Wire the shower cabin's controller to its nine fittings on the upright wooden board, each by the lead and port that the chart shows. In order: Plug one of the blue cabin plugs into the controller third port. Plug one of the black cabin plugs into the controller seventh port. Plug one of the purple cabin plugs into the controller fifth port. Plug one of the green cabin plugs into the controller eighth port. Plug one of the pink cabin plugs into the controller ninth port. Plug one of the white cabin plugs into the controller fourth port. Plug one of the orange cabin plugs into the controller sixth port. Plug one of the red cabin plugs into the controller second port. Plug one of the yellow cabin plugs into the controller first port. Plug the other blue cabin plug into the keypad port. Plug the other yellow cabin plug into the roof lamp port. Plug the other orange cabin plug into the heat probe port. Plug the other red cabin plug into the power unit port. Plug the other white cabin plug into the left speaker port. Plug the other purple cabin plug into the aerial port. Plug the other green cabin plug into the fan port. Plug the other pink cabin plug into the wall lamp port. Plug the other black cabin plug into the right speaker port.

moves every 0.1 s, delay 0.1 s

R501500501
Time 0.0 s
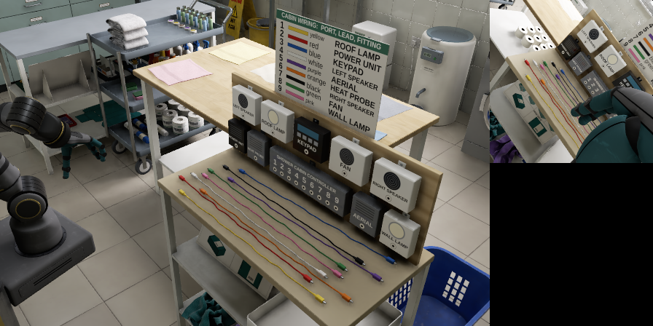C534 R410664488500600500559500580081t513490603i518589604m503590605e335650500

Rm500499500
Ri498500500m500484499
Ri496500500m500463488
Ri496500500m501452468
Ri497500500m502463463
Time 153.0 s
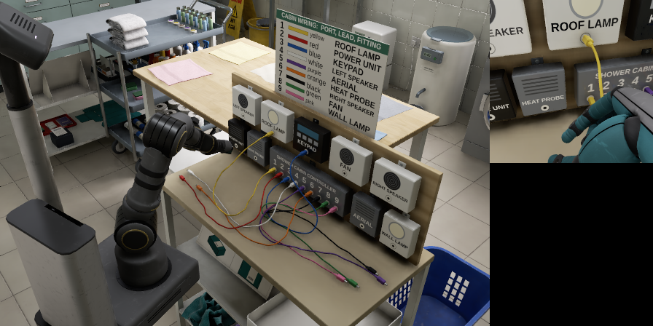C534 R481725592477573564597509525008t513525604i513554605m505536562e466645490

R465563489500467492500
R476558495501475494500
R488549500501485496500
R497538502
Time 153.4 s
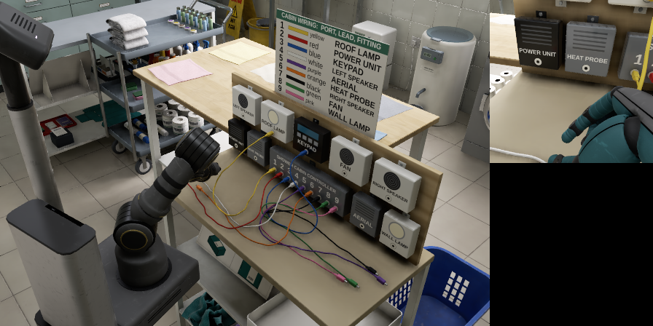C534 R469746587463576553582501557008t513525604i513554605m505536562e486660492

R500523502
hold
hold
hold
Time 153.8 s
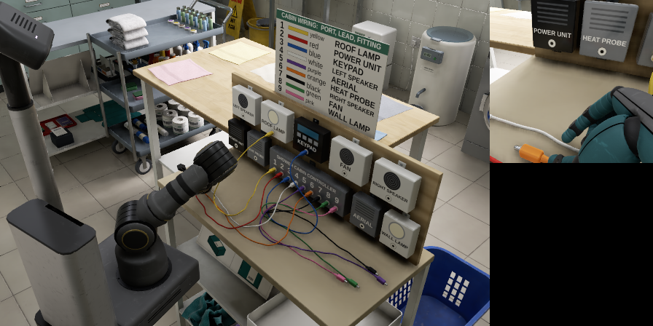C534 R469753588461576552580500560008t513525604i513554605m505536562e490666494

hold
hold
hold
R502499500
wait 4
R496505506500499500500
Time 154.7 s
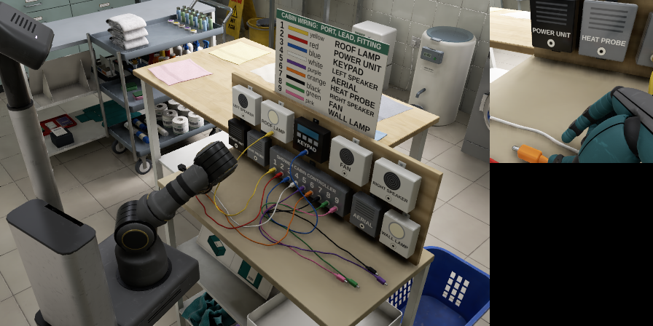C534 R469753588462577552580499560008t513525604i513554605m505536562e490665494

R492509512500498501500
R490515516
R490517516
R492516512
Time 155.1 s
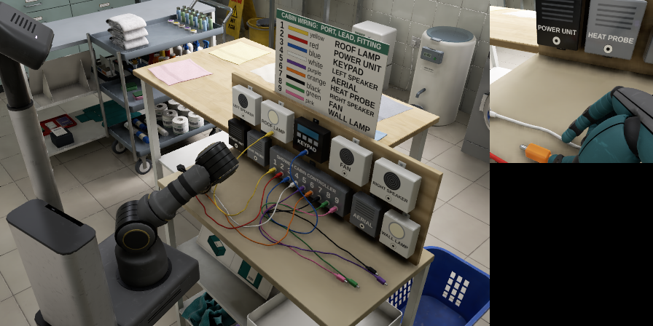C534 R467756591460576551579500561008t513525604i513554605m505536562e491670499

R495512508
R497506504
hold
hold
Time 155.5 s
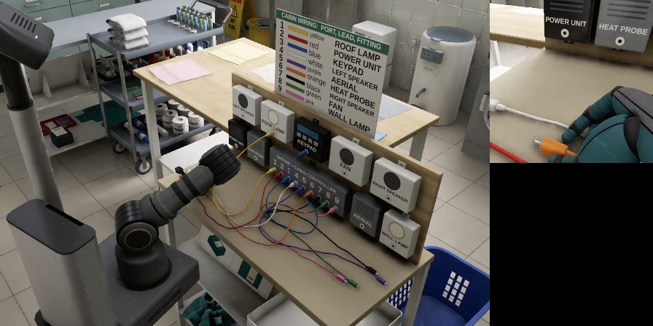C534 R465760594460576551579500561008t513525604i513554605m505536562e491672502

Rt500501500i500497500
Rt500503500i501495500
hold
Rt500503500i501495500
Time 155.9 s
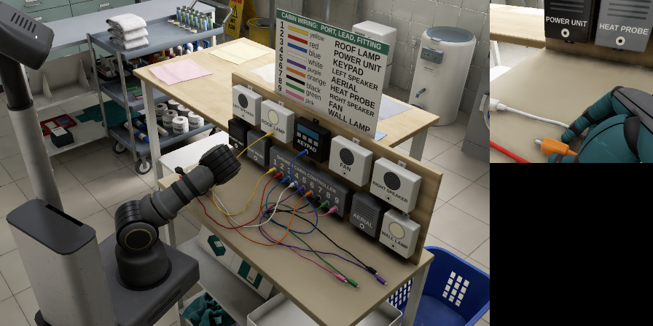C534 R465760594460576551579500561005t513526604i513552605m505536562e491672502

Rt499503500i500495500
Rt499500500i500499499
Rt500504499i500495498m500500499
Rt500508497i501492496m500500497
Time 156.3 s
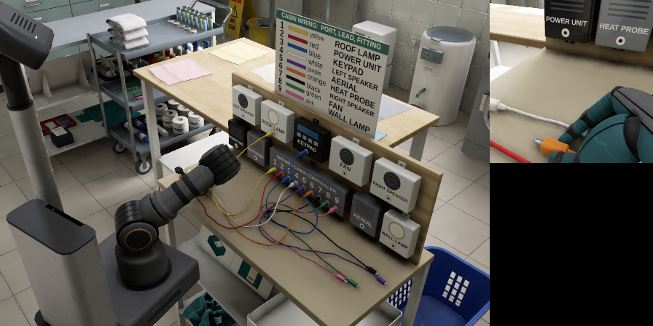C534 R465760594460576551579500561003t513527604i513549606m505536562e491672502

Rt500510497i501490497
Rt500506498i501494498m500500497
Rt500504499i501497499m500500497
hold
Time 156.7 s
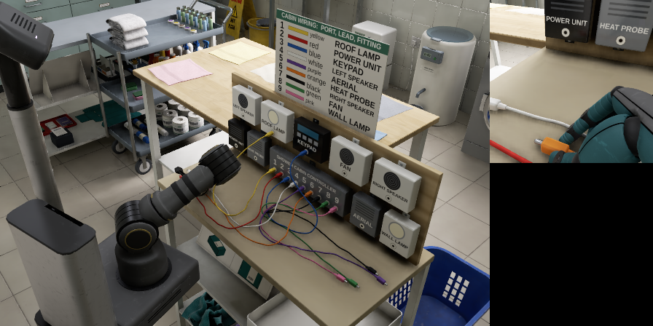C534 R465760594460576551579500561002t513528604i513548605m505537559e491672502

Rm500500497
Ri500496499
hold
hold
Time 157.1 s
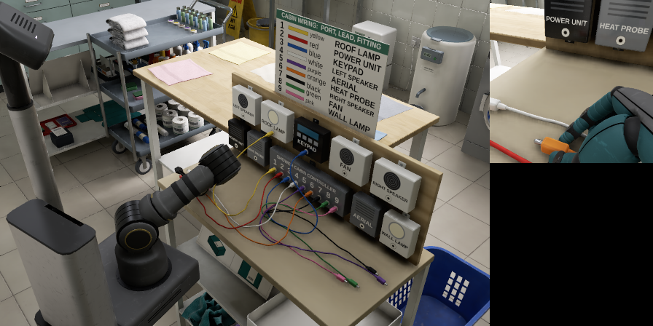C534 R465760594460576551579500561002t513528604i514549605m505537556e491672502

hold
R500501500
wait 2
R500490500500503501500t500506498i501494498
R501479500500507503500t499507498i501493498m500500499
R506471502501515507500t500506498i501494498m500501498e488478494
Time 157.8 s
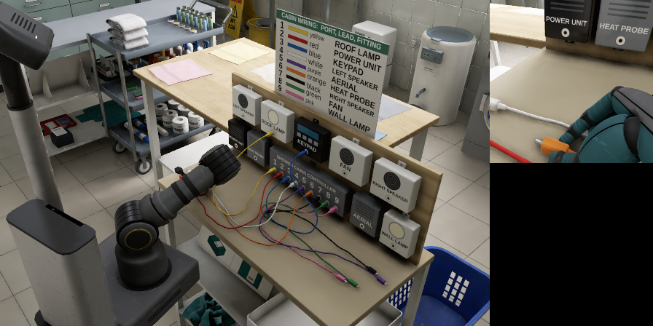C534 R465760594460576551579500561002t513528604i513549605m505537556e491672502

R513470505501523510500t500504499i501496499m500500499e488480496
R521473509502530514500
R526476513502534516500t501505499i501495498m500500501
R529480515502536517500t501506499i501493498
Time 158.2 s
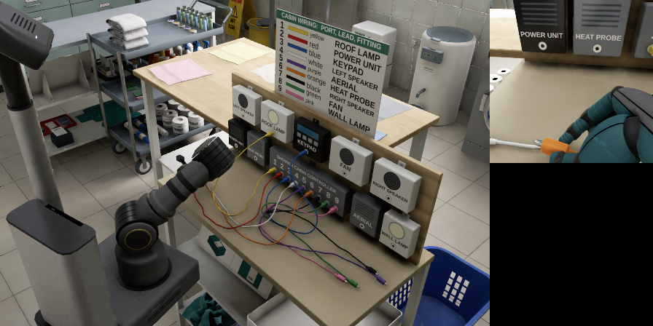C534 R468751596465572560590508543002t513528604i514549605m505537554e488666501

R530483515502537517500t501508498i501492497m500500499
R532487515502538517500t501509497i501491497m500500498
R533491516502538517500t501510497i501490497e501511516
R535496517502538518500
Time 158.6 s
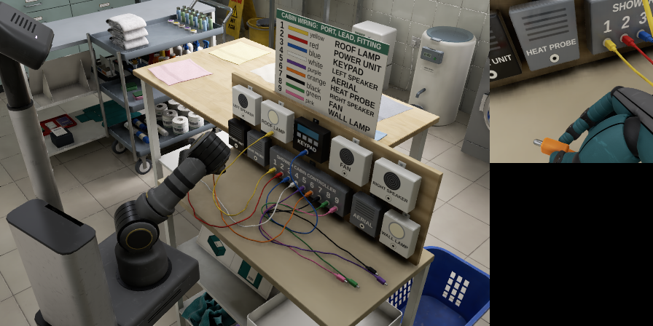C534 R479744602481565574596529500002t513528604i513548605m505537554e485665505

R537501517502538518500i502490496
R539504518503538517500
R540507519502537517500
R541508521502534515500
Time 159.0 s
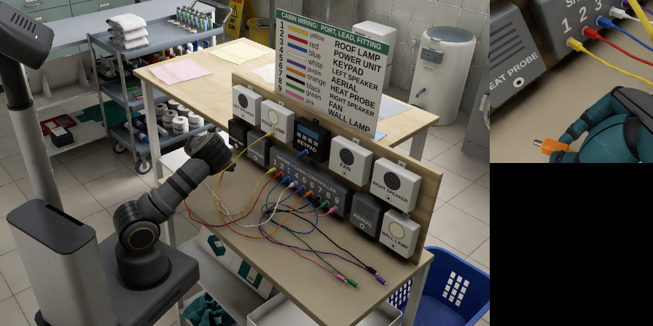C534 R492744608501561579580547462002t513528604i514548605m505537553e486673512

R540510523502529513500
R534510522502521509500
R527509518501514506500
R517505511
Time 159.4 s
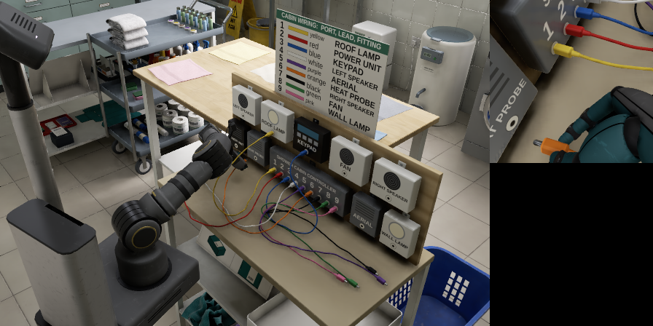C534 R504747616516562577557558441002t513528604i514548605m505537553e484682521

hold
R503500502500501500500
Rt501507498i500494498m500501499
Rt501504499i500497499m500501500
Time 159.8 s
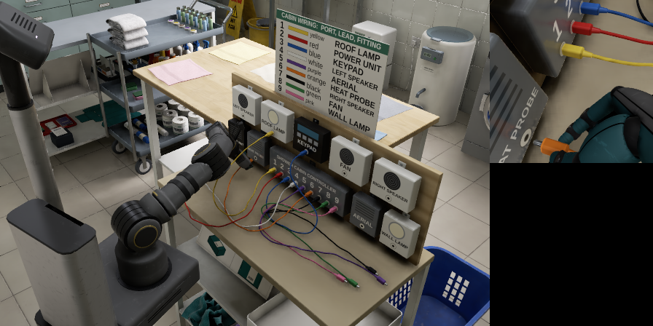C534 R507748618519562576553559439002t513528604i514548605m505537553e483685523

Rm500500501
R500499499501500500500m500499502
R502499500m500499502
R504498502
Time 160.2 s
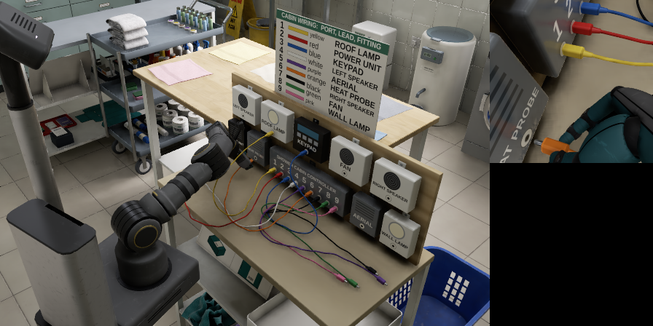C534 R507748618519562576553559439002t513528604i513549605m505537554e484684523

R506498503
R506498504
R506499504
R505499504
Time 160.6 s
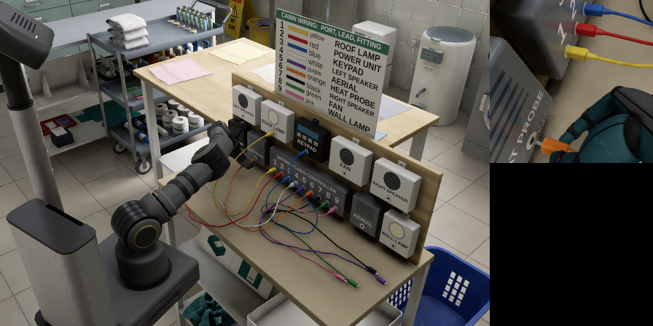C534 R509748619519562576553559439002t513528604i513549605m505537555e483685523

hold
Rt502505499i501494499m500500501
Rt502504499i501495499
Rt502505499i501494498
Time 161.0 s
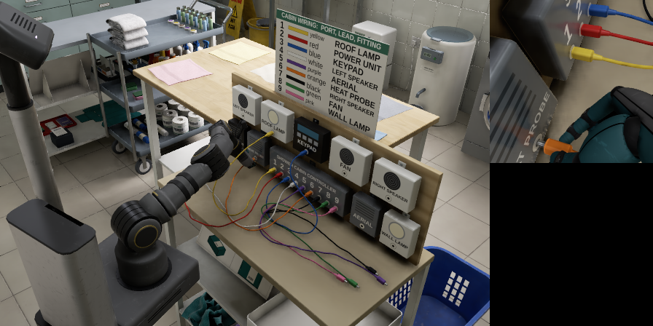C534 R509748620519562576553559439002t513529604i513549606m505537555e483686524

Rt502506498i501492497m500500499
Rt502507498i501491497m500501498
R502500502500501500500t502513496i502487495
R503499503499503502500t504522491i505478490
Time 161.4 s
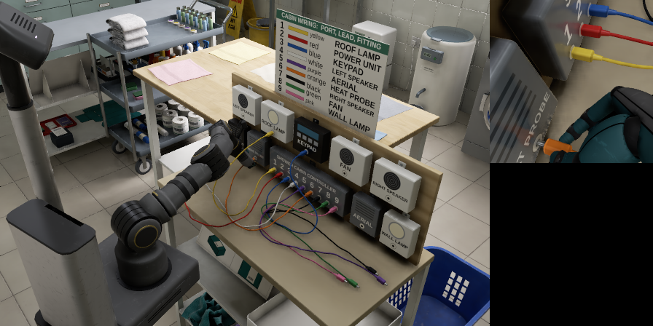C534 R509748620519562576553559439002t513529604i513549605m505537555e483686524

R503499505498505503500t505529485i506472484
R504499505497505503500t505528486
R504500505498505502500i506471484m500500499
hold
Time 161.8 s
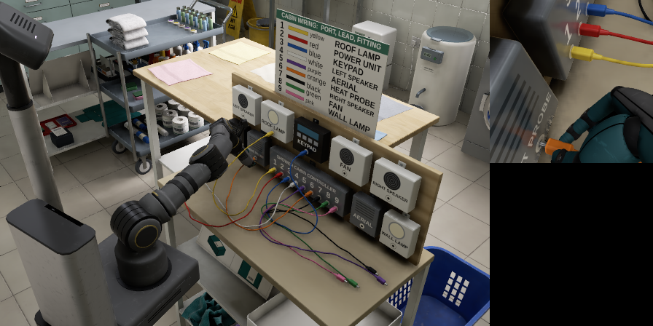C534 R510748621520564574549559435000t512531603i513548605m505538554e481688527

hold
hold
R503500502500500500500
Rt507526487i507470483
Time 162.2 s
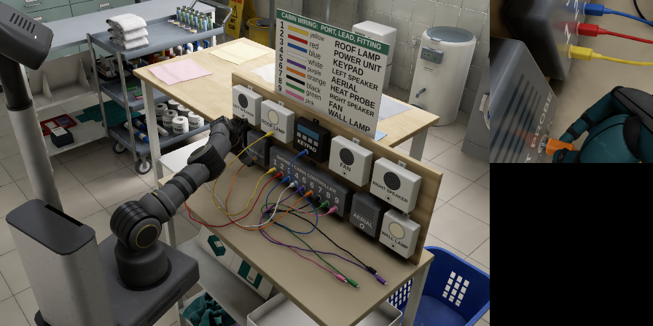C534 R510748621522565573547559434000t511531603i513549605m505538553e480689528

hold
hold
R504500503500501501500
R505500504499502501500
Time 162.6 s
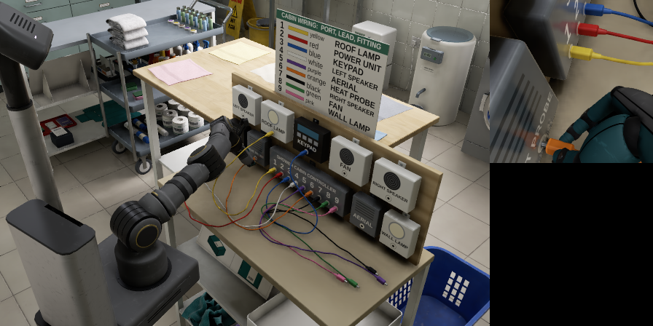C534 R510748621521565573547559434000t511531603i513549605m505538553e480689528

R506499506499503502500
R507499507499504502500
R508499507499504502500
R508500507499503501500
